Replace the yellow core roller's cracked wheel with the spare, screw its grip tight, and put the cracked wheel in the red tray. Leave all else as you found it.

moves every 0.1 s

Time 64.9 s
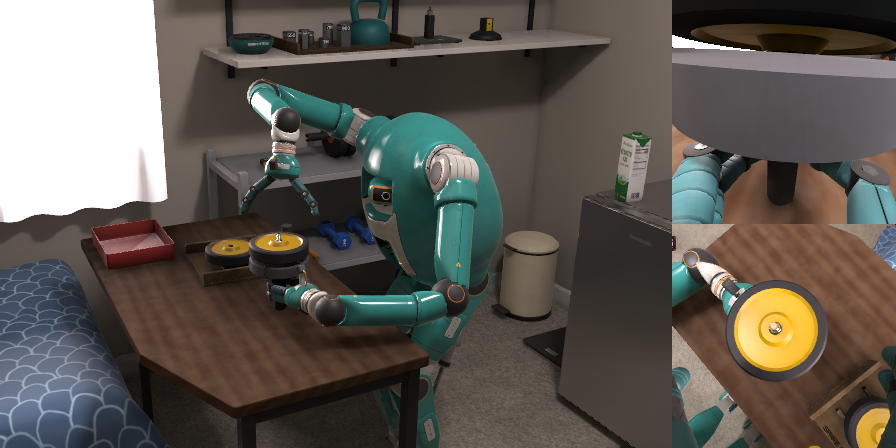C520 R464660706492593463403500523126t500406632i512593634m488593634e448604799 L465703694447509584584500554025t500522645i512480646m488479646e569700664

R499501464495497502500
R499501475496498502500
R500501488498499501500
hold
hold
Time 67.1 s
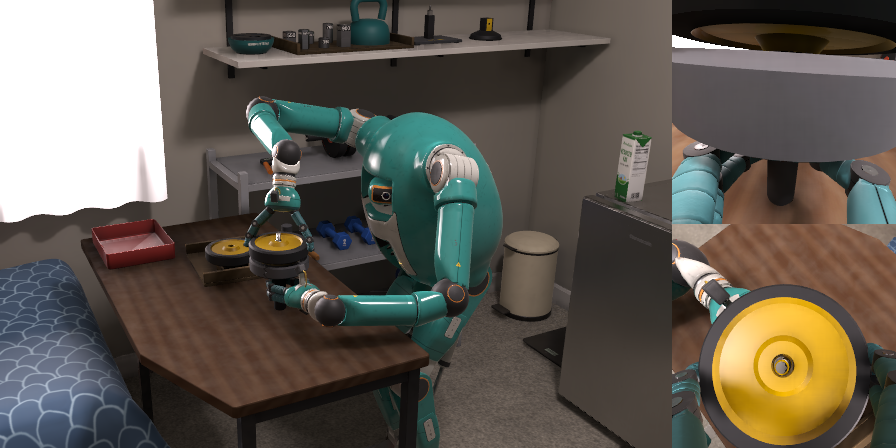C520 R464677695491591459402499519126t500418641i512580642m488579643e447615790 L465703694447509584584500554025t500522645i512480646m488479646e569700664

R499477499e504485501
R499472500i500478507
R499468500
R497469500
R491472499
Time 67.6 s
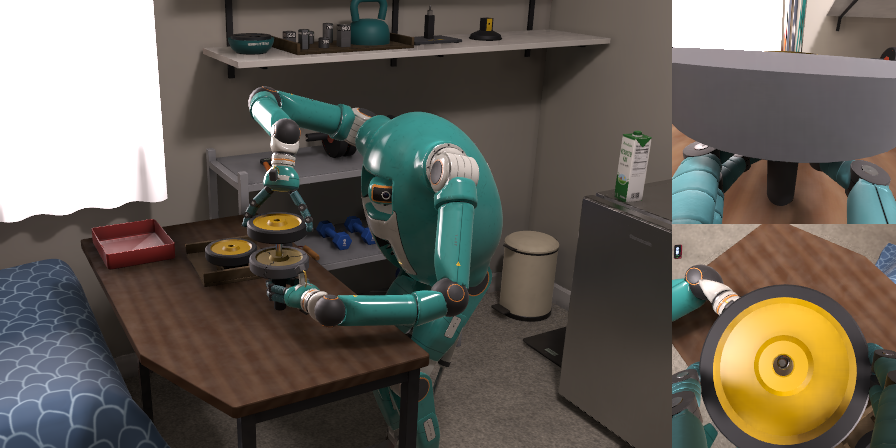C520 R463662694491590458402499519126t500419642i512580642m488580643e449607791 L465703694447509584584500554025t500522645i512480646m488479646e569699665

R483478499
R471487499
R460494500
R452499499
R450502499
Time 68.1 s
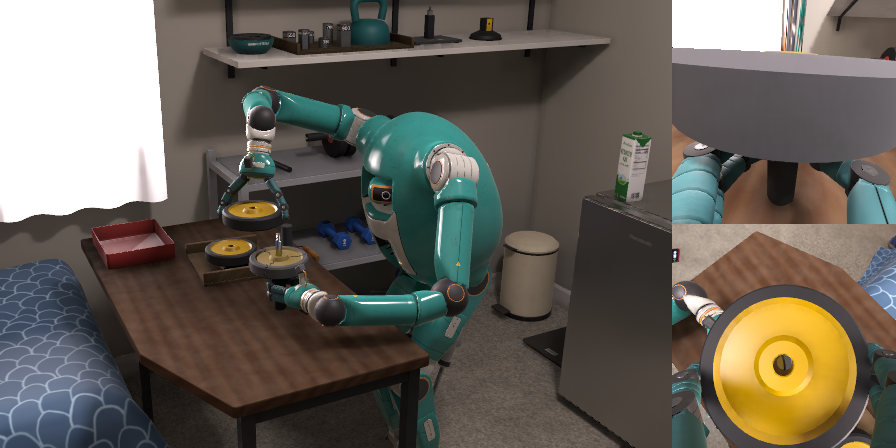C520 R449656694491591459402500519126t500419642i512580642m488580643e448608793 L465703694447509584584500554025t500522645i512480646m488479646e569699665

R449507499
R452512499499502500500
R457521499499504500500
R462528500500505501500t500525508m500479507
R465535500500505501500
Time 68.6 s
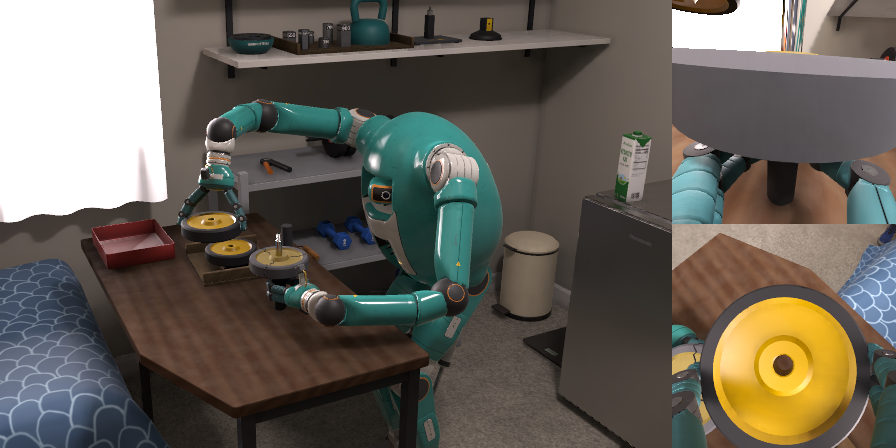C520 R421665694490591459403500524126t500419642i512580642m488580643e447618790 L465703694447509584584500554025t500522645i512480646m488479646e569699665

R468539500500506500500
R470543500500507500500
R474543499500506501500
R479545499500504501500
R484547500500503500500
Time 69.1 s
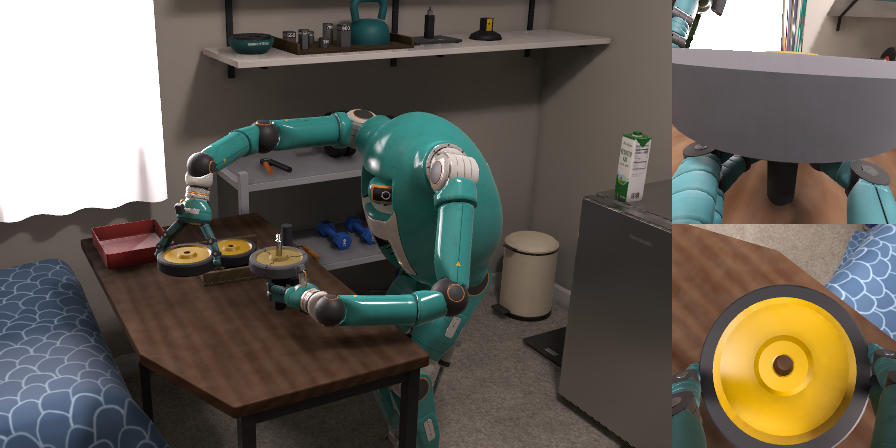C520 R406688694486591460406500533126t500419642i512580642m488580643e448632783 L465703694447509584584500554025t500522645i512480646m488479646e569699665

R489548501
R493545500
R495537500t500524508i500477508
R497527500
R498514500
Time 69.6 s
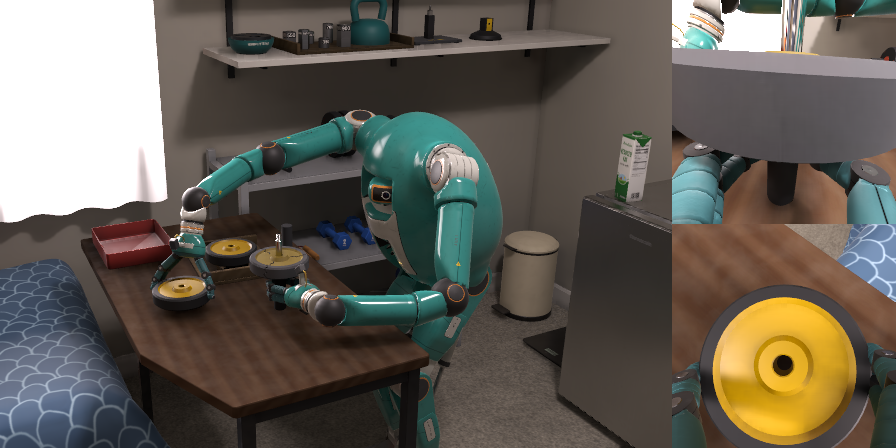C520 R402710694486591461406501534126t500419641i512580643m488579643e453646777 L465703694447509584584500554025t500522645i512480646m488479646e569699665

hold
hold
hold
R500503500
R500507499t500518507i500483506m500484506
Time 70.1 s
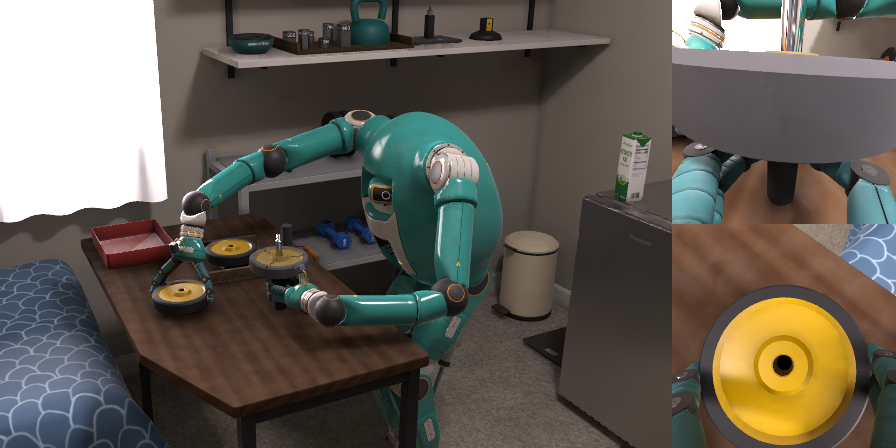C520 R401712694486591461406500534126t500419641i512580643m488579643e454647776 L465703694447509584584500554025t500522645i512480646m488479646e569699665

R501509499t500506502i500494502m500495502
R500507500t500499500i500501500m500501500
R499504501t500498499i500502499m500502499
Rt500498499i500504498m500503498
Rt500497498i500504497m500504497
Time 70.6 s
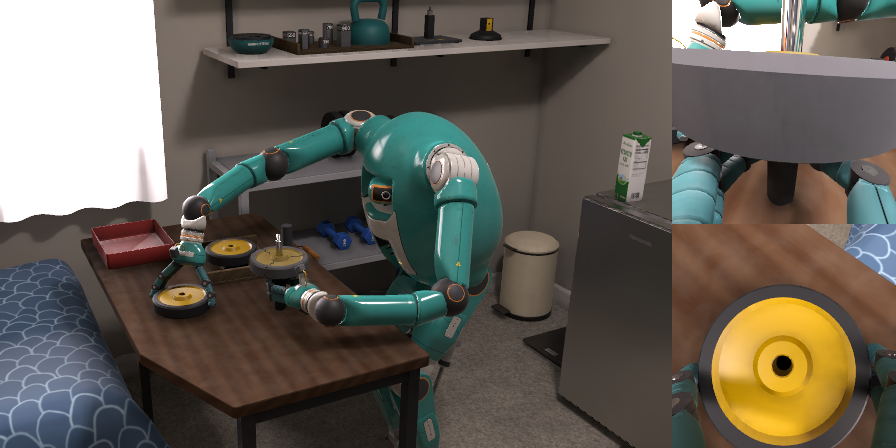C520 R401715694486591461406500534126t500415640i512583641m488582641e455649775 L465703694447509584584500554025t500522645i512480646m488479646e569699665

Rt500490491i500511492m500513491
R500500500t500490492i500509493m500510493
R501491500t500493495i500507495
R501479500t500498499
R500467500
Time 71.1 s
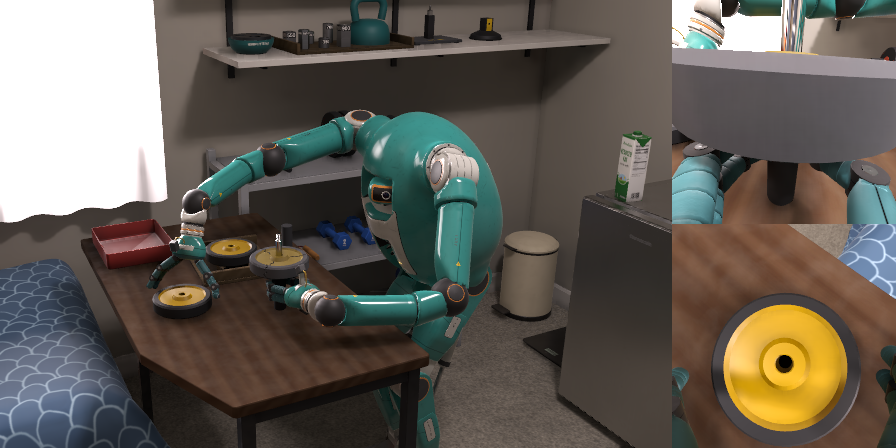C520 R402709694486591461406500534126t500405632i512593634m488592635e453646777 L465703694447509584584500554025t500522645i512480646m488479646e569699665

R502460500500499500500
R505454500500497500500
R508450501500496500500
R510450501500496500500
R512450500500495500500
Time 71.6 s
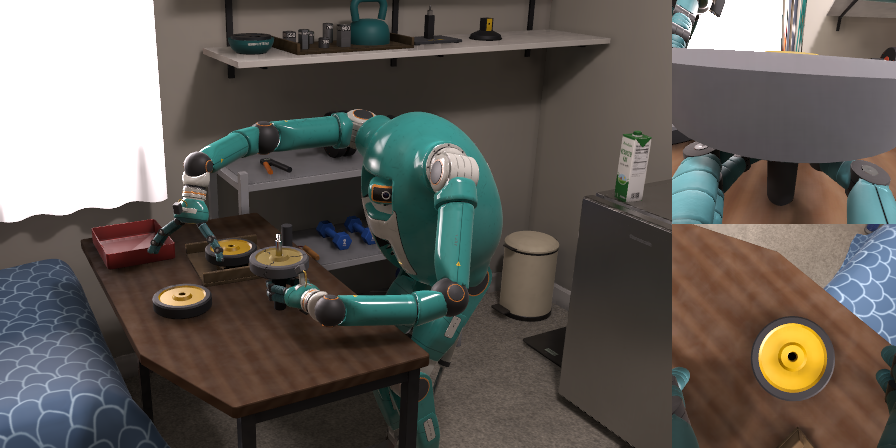C520 R406683694487591460404500529126t500406633i512593634m488592635e448631784 L465703694447509584584500554025t500522645i512480646m488479646e569699665

R514450500500494500500e499470507
R515452500500494500500e501471507
R519459500500495500500
R525468500500496499500
R533480500500497499500
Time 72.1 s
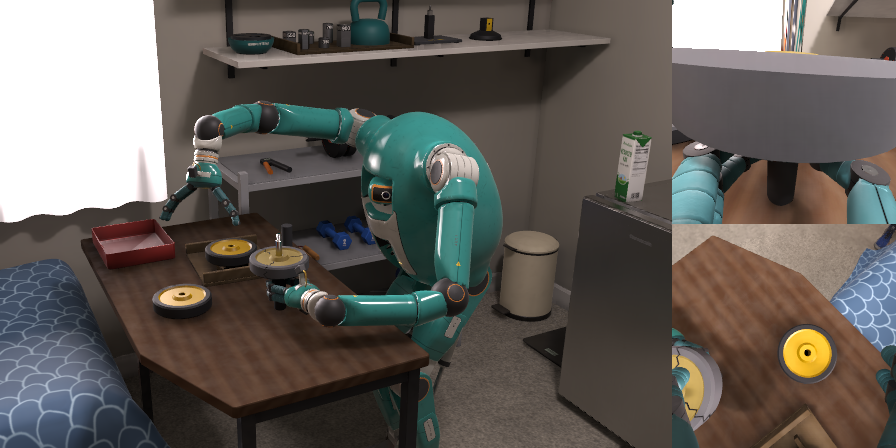C520 R415662694491591459402500521126t500406633i512593634m488592635e448617788 L465703694447509584584500554025t500522645i512480646m488479646e569699665

R540491500500498500500
R546499500
R551504500
R552506501
R550506501
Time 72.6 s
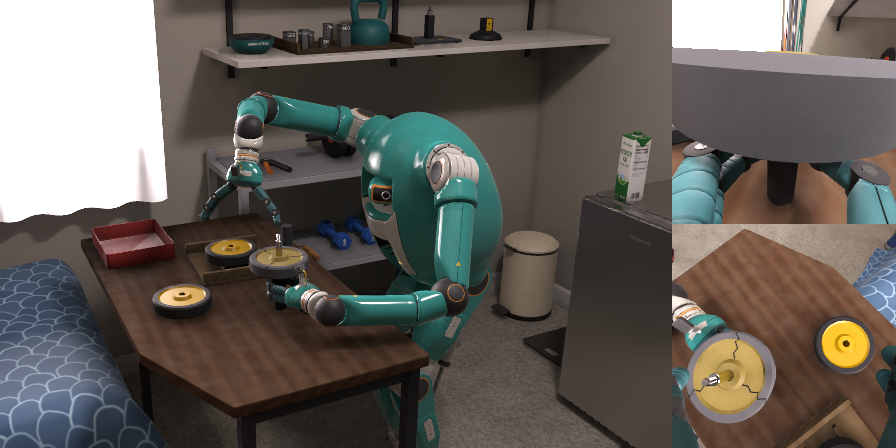C520 R443661694491590458402499519126t500406633i512593634m488592635e447612794 L465703694447509584584500554025t500522645i512480646m488479646e569699665

R549506501
R546506500e505491495
R537505500e505492494
R528504500e504496494
R516502500e502499496
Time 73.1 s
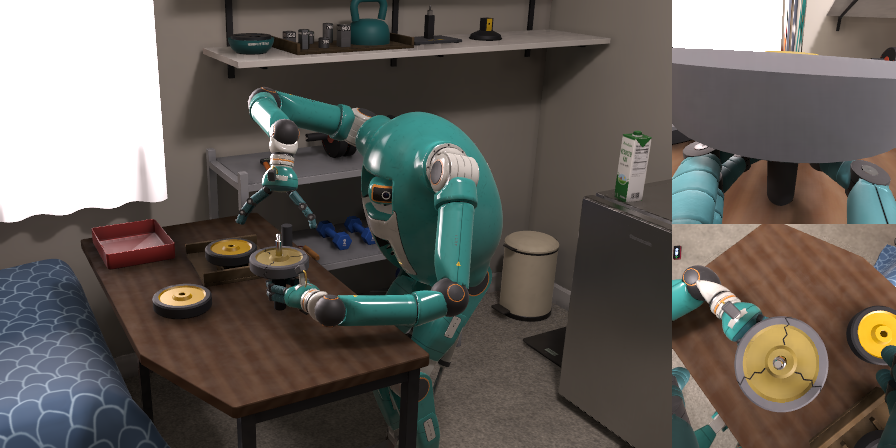C520 R463664694491590458402499520126t500406633i512593634m488592635e449608791 L465703694447509584584500554025t500522645i512480646m488479646e569699665

Re501498499
hold
hold
R500508500
R500516500
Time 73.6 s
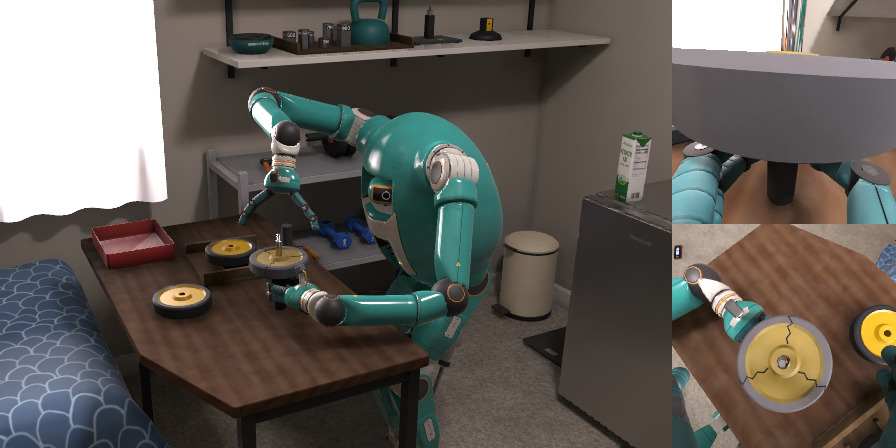C520 R464666694491590458402499519126t500406633i512593634m488592635e449608791 L465703694447509584584500554025t500522645i512480646m488479646e569699664

R500524500
R500527500t500503503i500497502m500498502
R500528500500500499500t500503502i500498501
R500529500i500497502
R500526500i500499501
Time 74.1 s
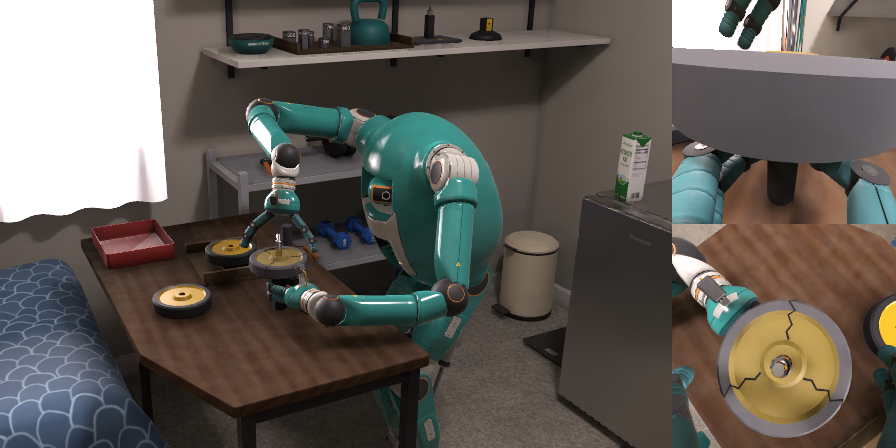C520 R464681694492590458402500519126t500409635i512590636m488590636e447616790 L465703694447509584584500554025t500522645i512480646m488479646e569699664

R500522500t500504503i500496503m500496503
R500517500t500511508i500488508m500488508
R500511500i500488508m500488508
R500506500t500511507i500488507m500488507
Rt500502501i500500499m500499500
Rt500511505i500494502m500493503
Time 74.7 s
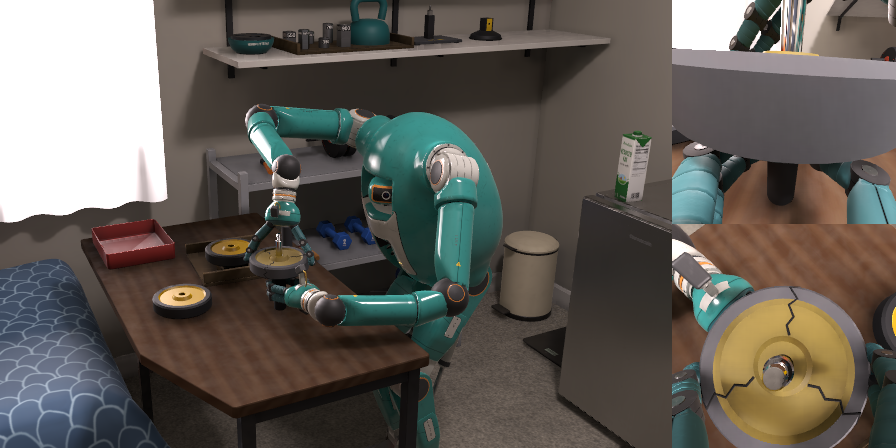C520 R464687694492590458402500519126t500416641i512581642m488581642e447620789 L465703694446509584584500554025t500522645i512480646m488479646e569699664

Rt500521507i500487504m500485505 Lt500477491i500520493m500521492
R500501500t500528509i500481507m500479507
R499495500t500526508i500481507
R499486500t500526508i500480507m500479507
R499475500e503482502
R499468500e503480504
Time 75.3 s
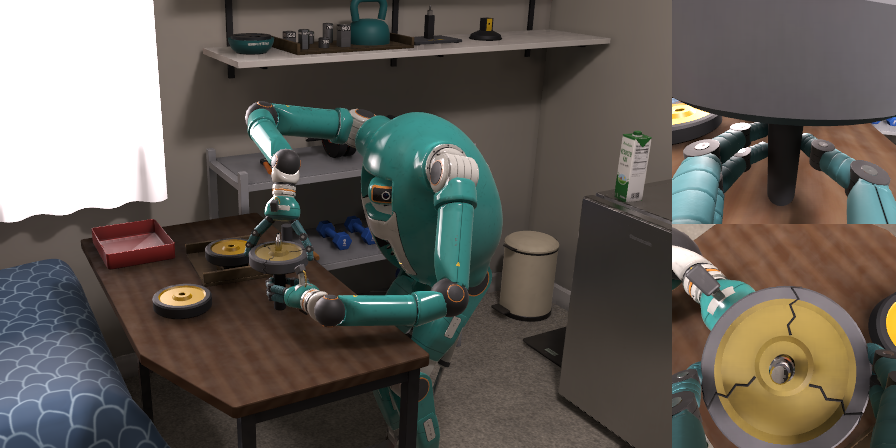C520 R464684694492590458402500519126t500419642i512580642m488580643e447617789 L465703694447509584584500554025t500522645i512480646m488480646e569699664

R499465500
R499465500
R499464499
R498466500
R493470505
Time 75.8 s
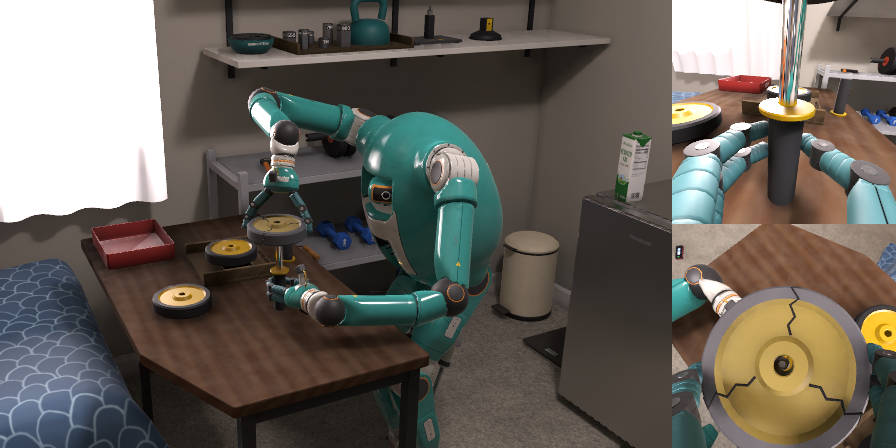C520 R464665694492590458402500519126t500419642i512580642m488580643e449608791 L465703694447509584584500554025t500522645i512480646m488480646e569699665

R487475510
R477484517
R469490523
R463497528500501500500
R460502532500502500500e490504533
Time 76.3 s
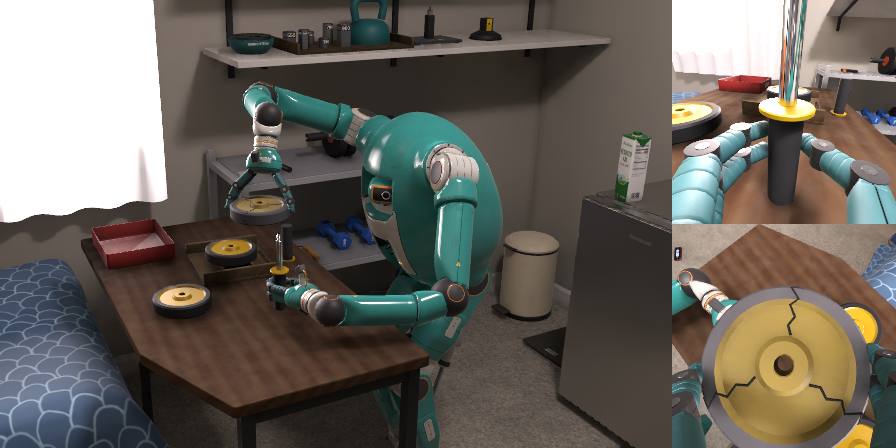C520 R450655705492590458402500520126t500419642i512580642m488580643e445607803 L465703694447509584584500554025t500522645i512480646m488480646e569699665

R460506532500504500500e492504534
R460509532500507501500e494504531
R460512531500510501500
R462515531500511500500t500525508i500479507m500478507
R462517531500512500500
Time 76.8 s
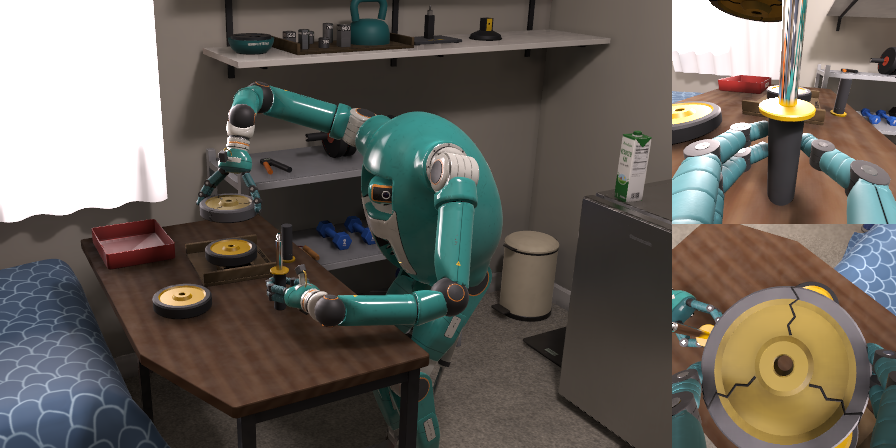C520 R428661722485590459406500533126t500419642i512580642m488580643e442610821 L465703694447509584584500554025t500522645i512480646m488480646e569699665

R461516532500512500500
R461516531500512500500
R461516531500513501500
R461517531501513501500e501504518
R461516531500512500500
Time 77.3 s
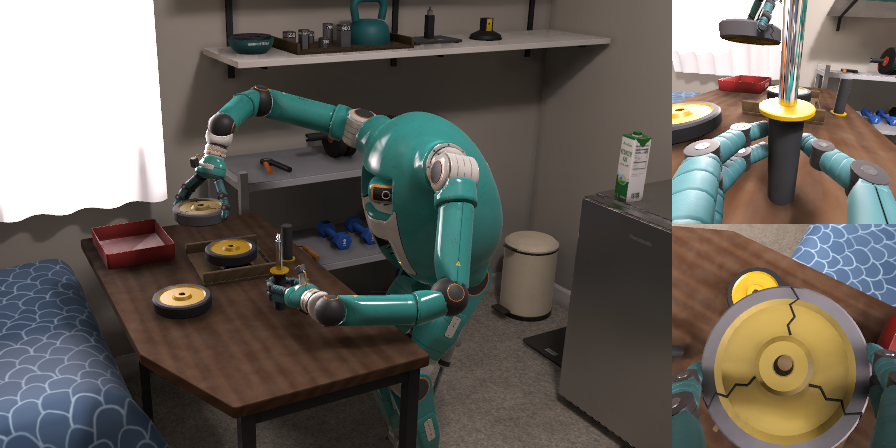C520 R407670740476590464416499554126t500419642i512580642m488580643e441614833 L465703694447509584584500554025t500522645i512480646m488480646e569699665

R462516531500512500500
R462516531500512501500
R461516531500512501500
R461516531500513501500
R461516531500513500500
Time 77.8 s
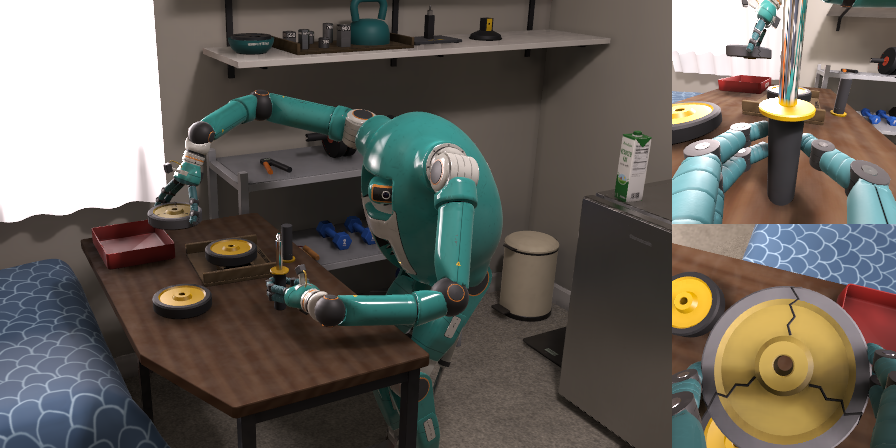C520 R385679757468590470431499572126t500419642i512580642m488580643e441620839 L465703694447509584584500554025t500522645i512480646m488480646e569699665

R461516531500512500500
R461516531500512501500
R462516530500512501500e498508497
R461516530500512501500
R461515530500513501500
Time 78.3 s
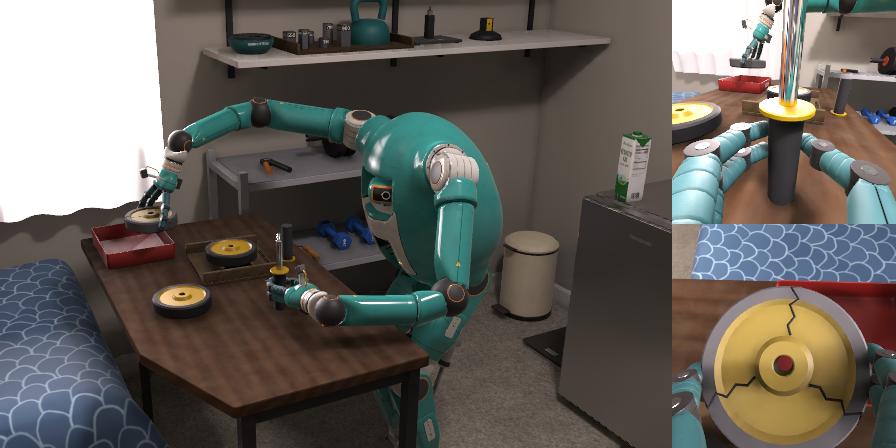C520 R364688774462590478449500586126t500419642i512580642m488580643e440626838 L465703694447509584584500554025t500522645i512480646m488480646e569699664

R463515529500512501500
R465514528500511501500
R472511522500509501500
R480508515500507501500
R489504508
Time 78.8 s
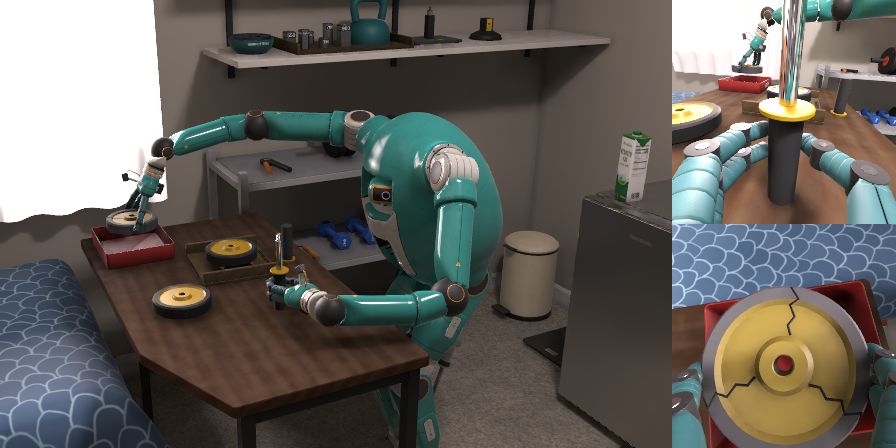C520 R348694787458590484465500594126t500419642i512580642m488580643e438634830 L465703694447509584584500554025t500522645i512480646m488480646e569699664

hold
hold
R500499500t500524508i500478508
R500501501
R501506502500500499500
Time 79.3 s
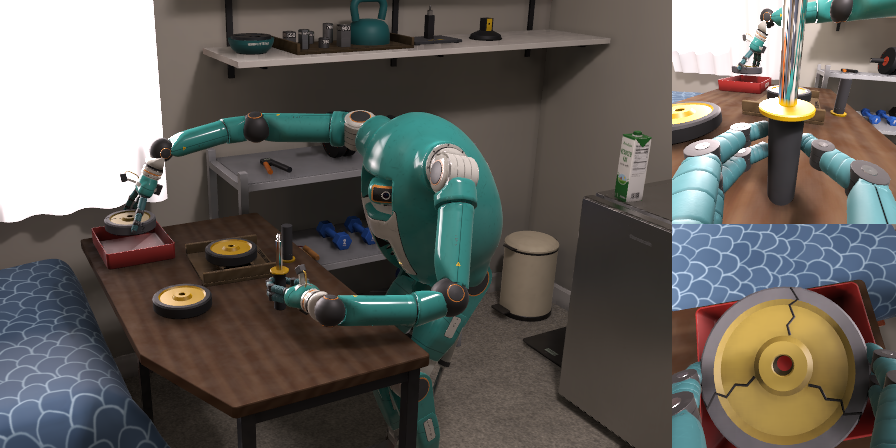C520 R346695788458589485466500594126t500419642i512580643m488579643e438634829 L465703694447509584584500554025t500522645i512480646m488480646e569699664

R501512504499500498500
R502518505498500499500
R502523505498500499500
R501524504
R501524502
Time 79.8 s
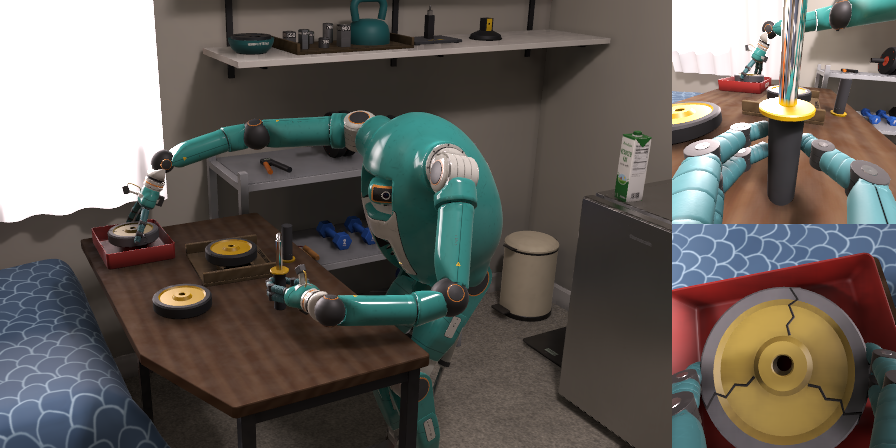C520 R347707791460590483466503594126t500418641i512580643m488579643e438640830 L465703694447509584584500554025t500522645i512480646m488480646e569699664

R501520501
R500516500t500519507i500485506m500484506
R499510500t500506503i500495502m500495502
R500507500t500499500i500501500m500501500
Rt500498499i500502499m500502499
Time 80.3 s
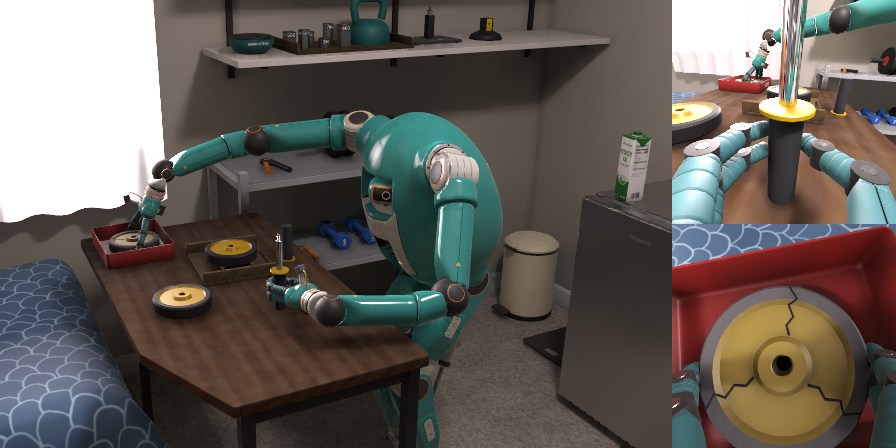C520 R347713791460590483466503594126t500416640i512581642m488581642e439645828 L465703694447509584584500554025t500522645i512480646m488480646e569699664

Rt500498498i500503498m500503498
Rt500497498i500504497m500504497
R500501500t500490492i500510492m500512492
R500499500i500509494m500511493
R500491500t500494495m500506495
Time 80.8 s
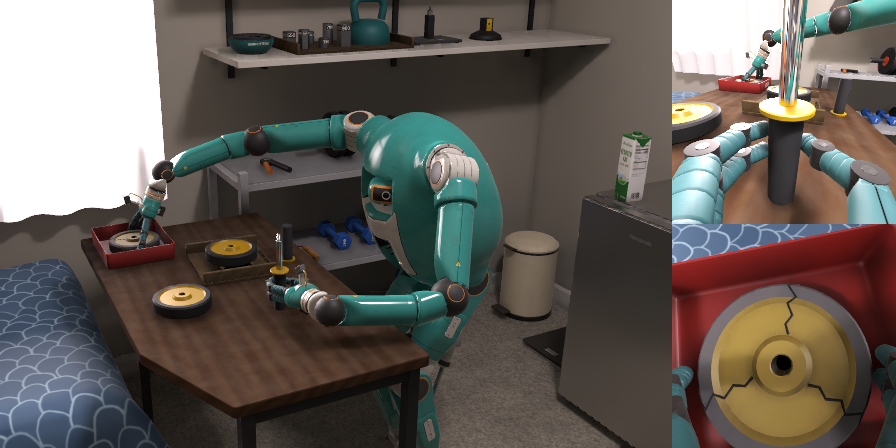C520 R347713791460590483466503594126t500407633i512590636m488591635e439645828 L465703694447509584584500554025t500522645i512480646m488480646e569699664

R500479500t500499499
R501468499
R504462498500499499500t500499500i500501499m500502499
R512464495500497499500t500499500
R522471492500495500500i500501499
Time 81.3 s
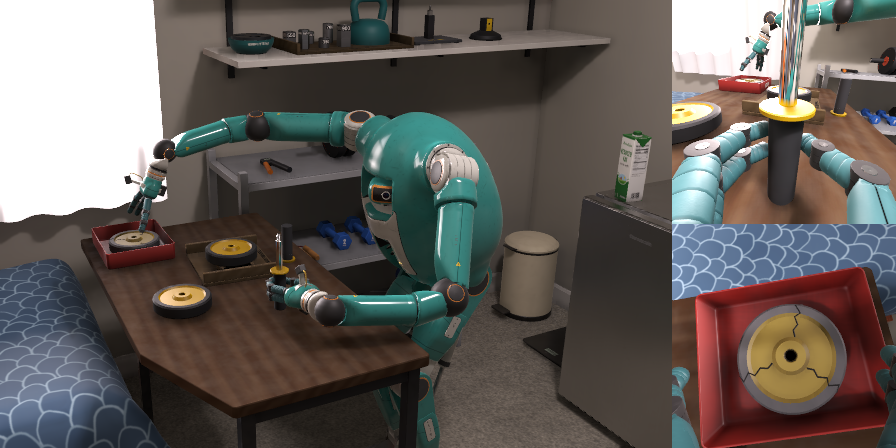C520 R351696789460590482464503593126t500405633i512592635m488592634e439635834 L465703694447509584584500554025t500522645i512480646m488480646e569699664

R534481488500492500500
R543491484500490499500e509480530
R548497482500489499500
R550499481500488499500
R551499481500488499500
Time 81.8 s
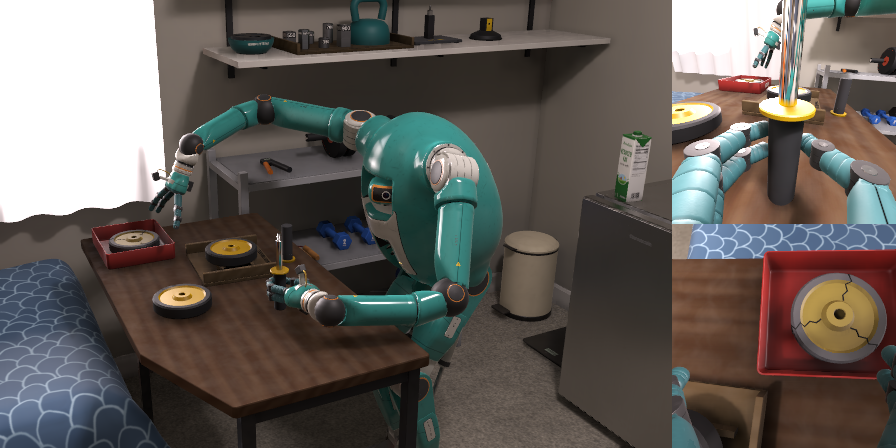C520 R375692780464590475446502584126t500406633i512593634m488592634e443625850 L465703694447509584584500554025t500522645i512480646m488480646e569699665

R551499481500488499500
R551500481500488499500
R550500481501488499500
R550499481501488500500
R550499481500489500500e502494502
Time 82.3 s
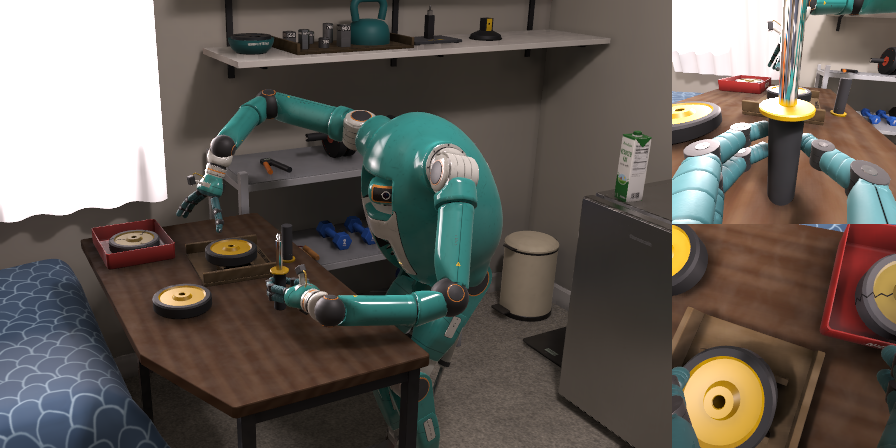C520 R403692770470590469429501571126t500406633i512593634m488592634e446622856 L465703694447509584584500554025t500522645i512480646m488480646e569699665

R549499482500489499500e501493499
R546499484500489499500
R538499486500491499500
R529500489501493499500
R517500493500496500500
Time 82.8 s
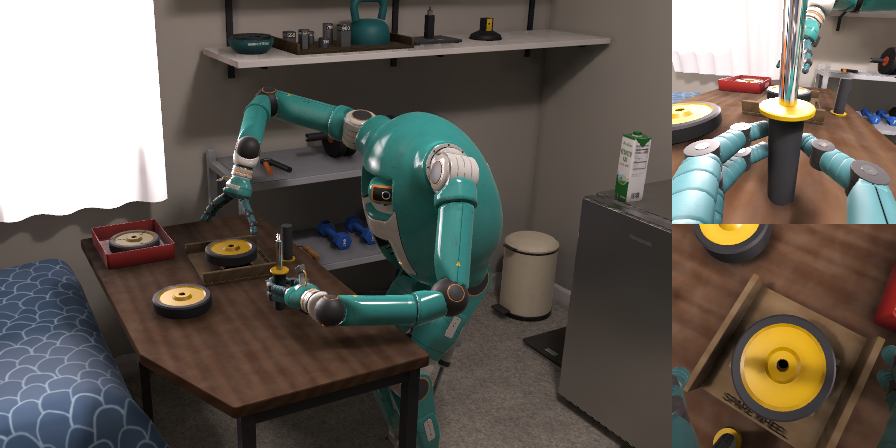C520 R424691762476591465419500558126t500406633i512593634m488592634e446620855 L465703694447509584584500554025t500522645i512480646m488480646e569699665

hold
hold
hold
R500508501
R500517502
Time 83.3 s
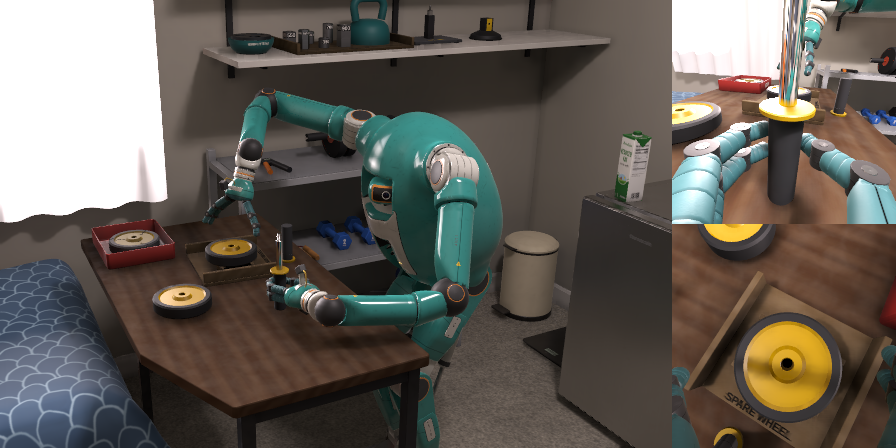C520 R424694762476590465419501558126t500406633i512593634m488592634e446620855 L465703694447509584584500554025t500522645i512480646m488480646e569699665

R500523503
R500526502t500503502i500497502m500498502
R500526502t500506504i500498502m500497502
R500524501i500497502m500496503
R500519501t500512508i500490507m500489508e498506496
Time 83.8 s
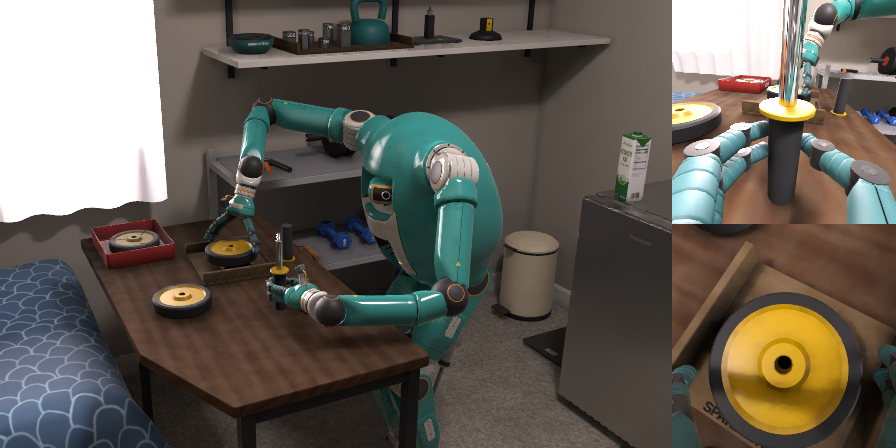C520 R424707763476590465418501558126t500411636i512590636m488590636e445627853 L465703694447509584584500554025t500522645i512480646m488480646e569699665

R501514500t500512508i500487509m500488508
R500507500500500500500t500511507i500487508m500488508
Rt500505503m500492504
Rt500508503i500494502m500493503
R500502500t500519507i500487504m500485505
R500500500t500528509i500481506m500480507
R500493500
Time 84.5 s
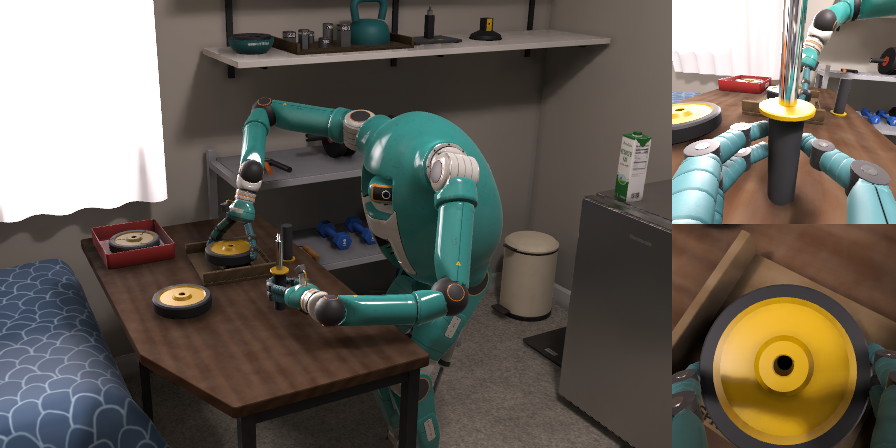C520 R424709763476590465418501558126t500419642i512581642m488580642e444628853 L465703694447509584584500554025t500522645i512480646m488480646e569699665

R500483499t500527508i500481507m500480507
R502472494500498500500
R505466490500497500500i500480507
R509464483500495500500
R512465476500493500500
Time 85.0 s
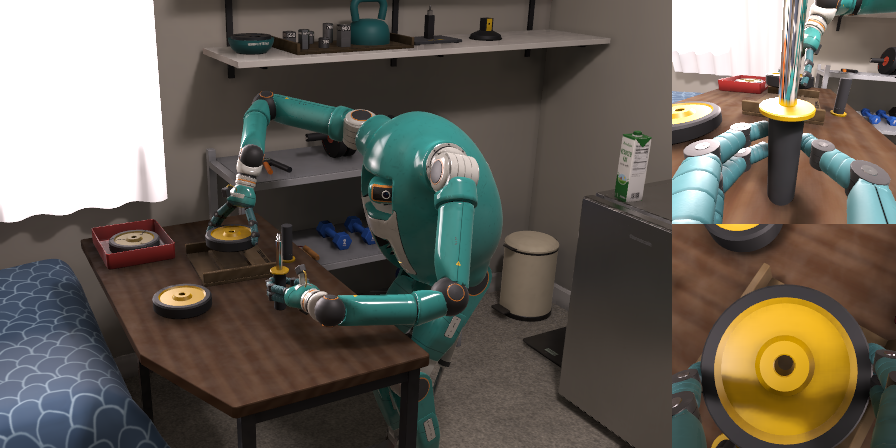C520 R427695759477591464416501554126t500420642i512581642m488580642e445622852 L465703694447509584584500554025t500522645i512480646m488480646e569699665

R516465470500491500500e495486479
R518466467499491500500e495486476
R520466466499490500500e496486474
R519465466499490500500e497486474
R519467466500490500500e498485470
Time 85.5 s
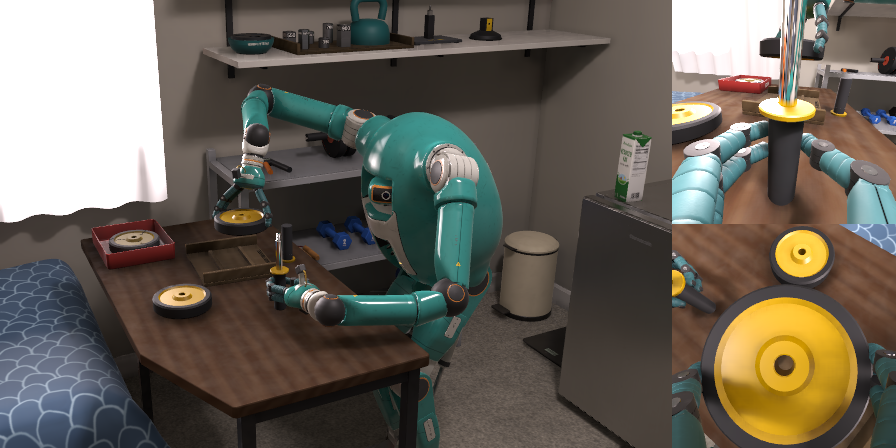C520 R437676741484590460408501539126t500420642i512581642m488580642e442614839 L465703694447509584584500554025t500522645i512480646m488480646e569699664

R519469466500490500500
R519468465499490501500
R520472466499491500500
R521475464499492500500
R522482462500494500500
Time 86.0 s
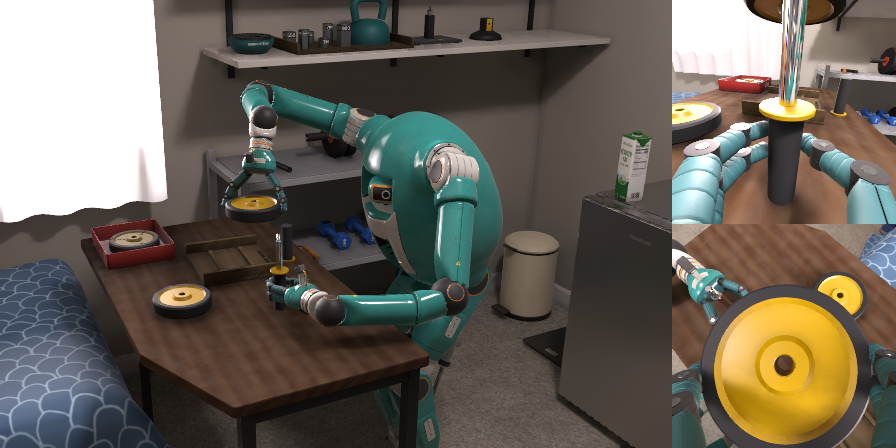C520 R448660722491590457402501522126t500420642i512581642m488580642e442608821 L465703694447509584584500554025t500522645i512480646m488480646e569699665

R523491460500497500500
R525497458499498500500e508495456 Lt500476490i500519493m500520492
R524502460e511495457
R522503462
R518500468
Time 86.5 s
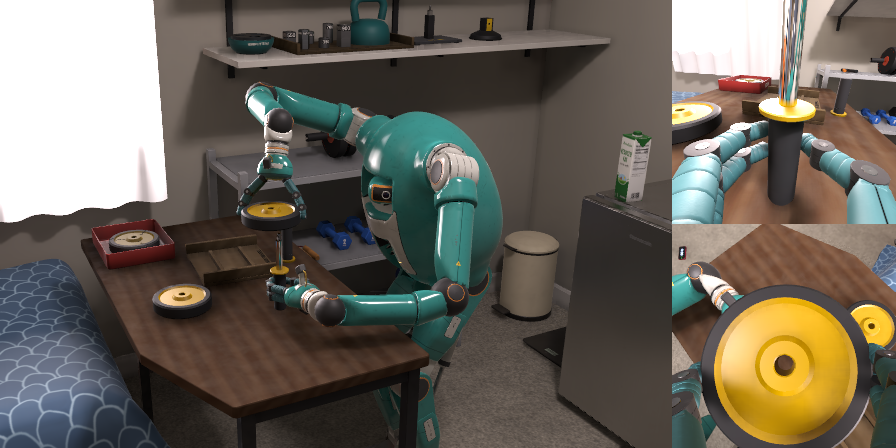C520 R461659700492590457402501518126t500420642i512581642m488580642e447606798 L465703693447509584584500554025t500522645i512480646m488480646e569699665

R514504478
R508501488
hold
hold
hold
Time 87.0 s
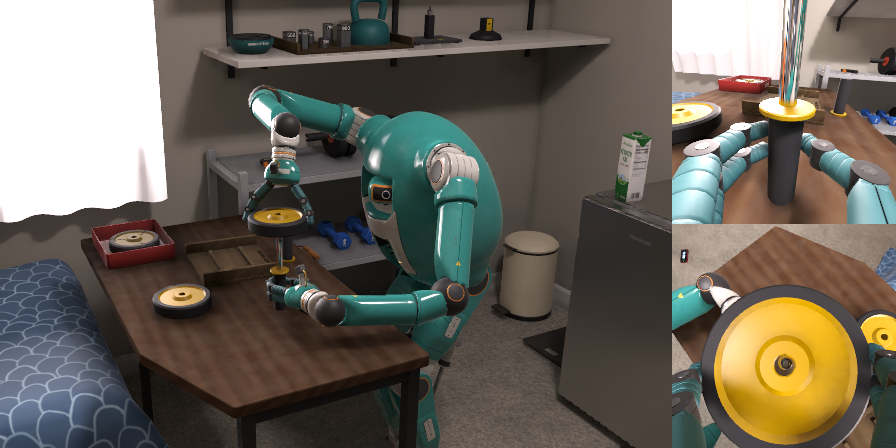C520 R464660694492590457402501518126t500420642i512581642m488580642e449607792 L465703694447509584584500554025t500522645i512480646m488480646e569699665

hold
R500502501501500500500
R500505502
R500509502502500500500
R500512501
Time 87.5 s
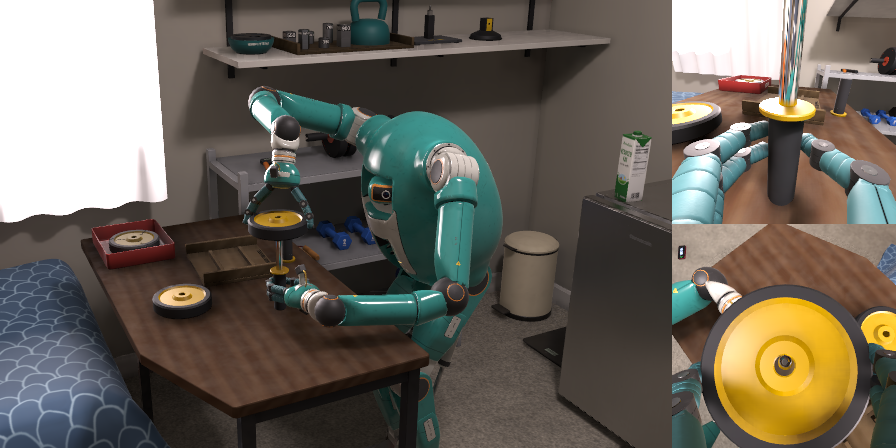C520 R464662695492590458402500519126t500420642i512581642m488580642e449608791 L465703694447509584584500554025t500522645i512480646m488480646e569699665

R500514501
R500514501
R500515500
R500517500
R499520500
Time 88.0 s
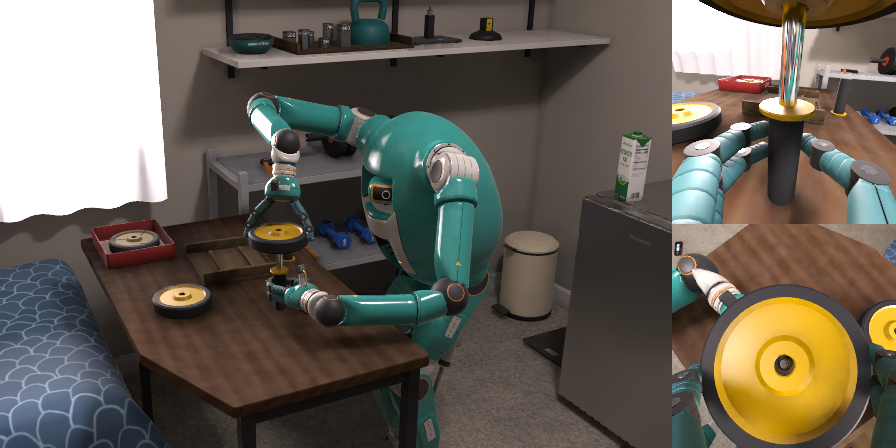C520 R464671695492591458402500518126t500420642i512581642m488580642e448612791 L465703694447509584584500554025t500522645i512480646m488480646e569699665

R499521501
R499523501
R500522500
R500522500
R500519500t500519507i500485506m500485506
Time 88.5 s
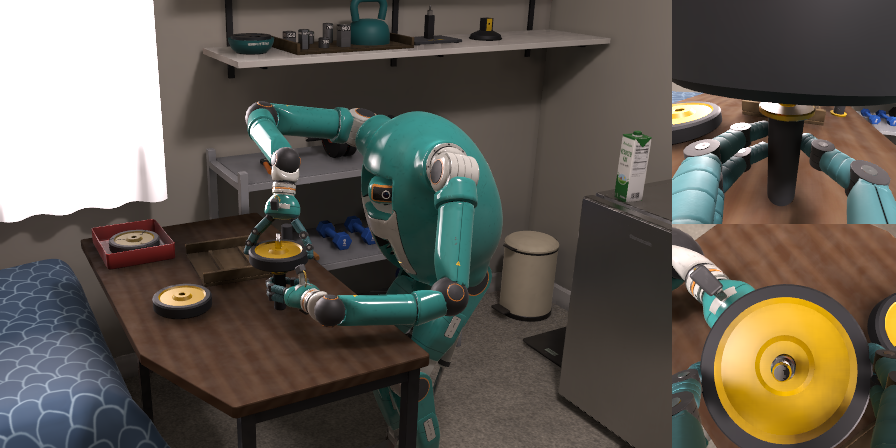C520 R464684695492591458402500518126t500420642i512581642m488580642e447618790 L465703694447509584584500554025t500522645i512480646m488480646e569699665

R500515501t500506502i500495502m500495502
R499509501t500499500i500501500m500501500
R499504501t500498499i500502499m500502499
R500501500t500498498i500504497m500503497
Rt500497498i500504497m500504497e501496498
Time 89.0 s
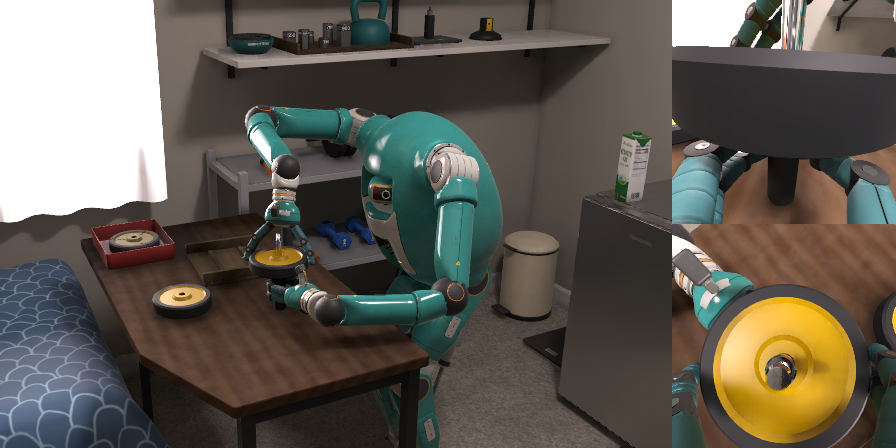C520 R464687695492591458402500518126t500417640i512583641m488583641e446621789 L465703694447509584584500554025t500522645i512480646m488480646e569699665

Rt500488490i500511492m500512492
Rt500489492i500508495m500509494
Rt500492495i500506496
hold
R500495500m500501499
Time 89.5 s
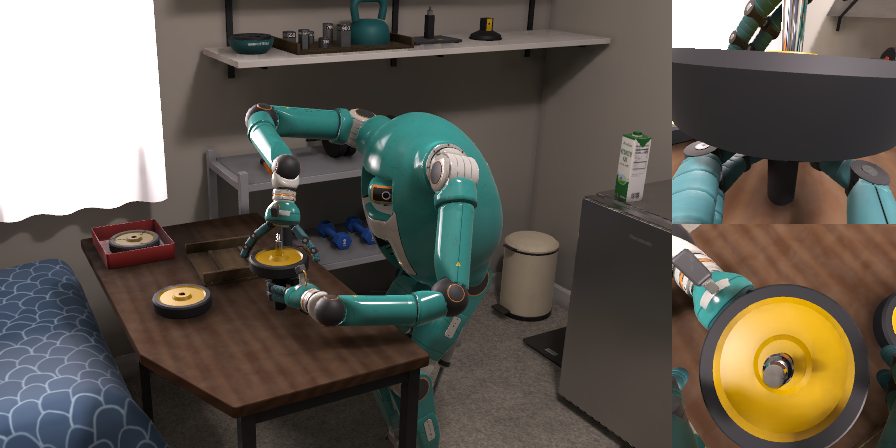C520 R464687695492591459402500518126t500405632i512593635m488592634e447620789 L465703694447509584584500554025t500522645i512480646m488480646e569699665

R500484500t500501500
R499470500
R499459500
R496456499
R489458499
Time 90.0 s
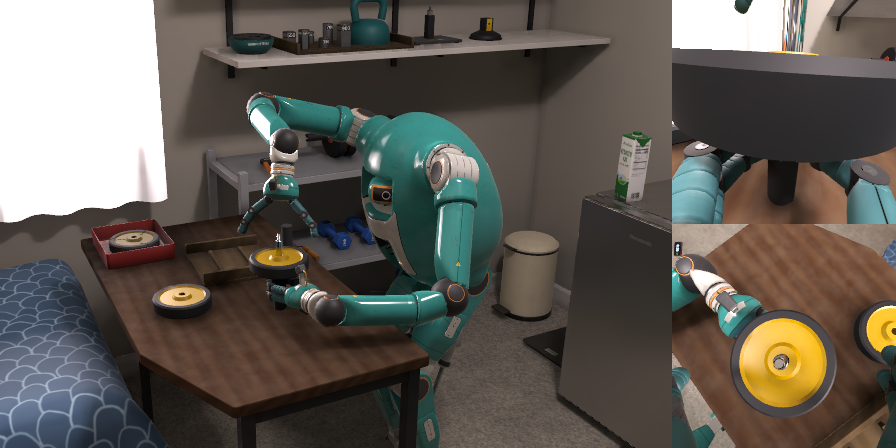C520 R463668695492591458402500518126t500406632i512593634m488592634e448612791 L465703694447509584584500554025t500522645i512480646m488480646e569699665

R478469499
R467480499
R456491499
R449498499500500501500
R447501498
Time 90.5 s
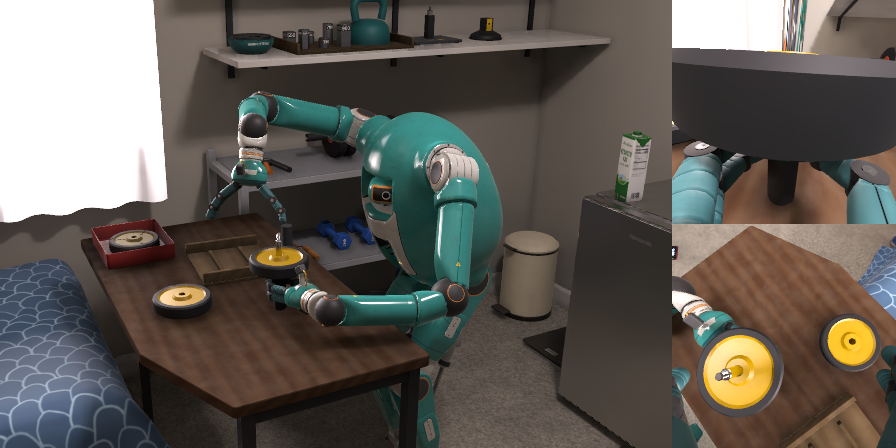C520 R441660695492591459402500518126t500406632i512593634m488592634e447612794 L465703694447509584584500554025t500522645i512480646m488480646e569699665

R446502498
R447504499
R449506499499501501500
R454513499499502501500
R462522499500504501500
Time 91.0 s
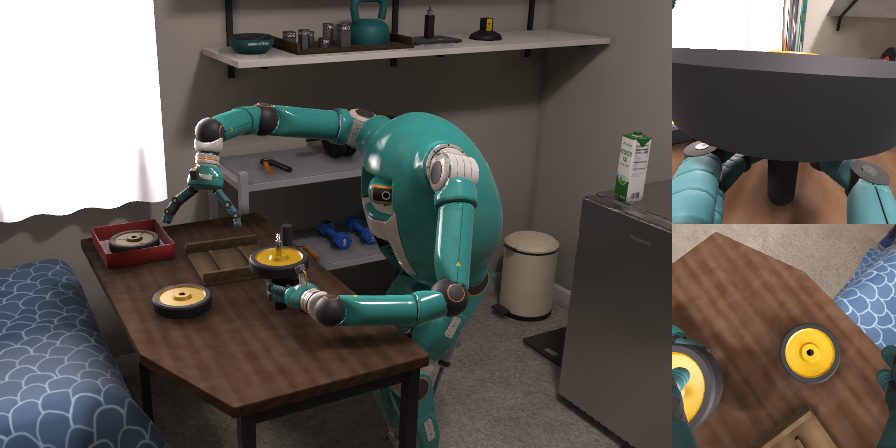C520 R414665694492591459402500520126t500406632i512593634m488592634e447619788 L465703694447509584584500554025t500522645i512480646m488480646e569699664

R471534499500505500500
R478544499500506501500
R482549500500507501500
R486547500500507501500
R488541500500506501500
